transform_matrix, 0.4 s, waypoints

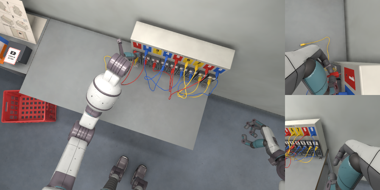R 651 -403 263, -9 59 -80, 100 5 -7, 13, tips 24 35 133, 26 82 135, 9 55 93. L 787 263 246, 66 -42 -62, 23 -68 70, 1, tips 26 -41 133, 27 -69 136, 9 -56 78. Base. Camera 463 57 1286, 14 7 -99, 43 -90 -1
right matrix: 0.000 0.996 -0.086 0.651 0.804 0.051 0.592 -0.403 0.594 -0.069 -0.801 0.263; gripper: 0.013; thumb: 0.024 0.035 0.133; index: 0.026 0.082 0.135; middle: 0.009 0.055 0.093
left matrix: 0.713 0.231 0.662 0.787 0.606 -0.679 -0.416 0.263 0.353 0.697 -0.624 0.246; gripper: 0.001; thumb: 0.026 -0.041 0.133; index: 0.027 -0.069 0.136; middle: 0.009 -0.056 0.078
base: 0.000 0.000 0.000

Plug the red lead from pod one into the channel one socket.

right index: 0.025 0.083 0.135; middle: 0.008 0.054 0.093
left gripper: 0.000; thumb: 0.028 -0.049 0.130; index: 0.028 -0.061 0.132
